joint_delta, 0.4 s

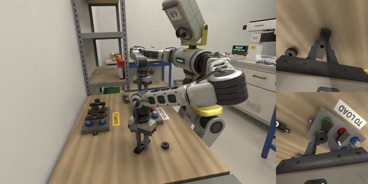R joints 97 28 -97 121 -87 83 -132, 328 -57 108, 0 0 -100, -70 71 0, 33. L joints 89 64 -107 108 83 -73 93, 405 298 14, 0 0 -100, 73 -68 0, 26. Torso joints 424. Base. Camera 494 814 440, -14 -93 -33, -99 17 -4

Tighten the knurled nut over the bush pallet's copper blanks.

R503499497502501497881467 L500500500500500500500476 B500500500
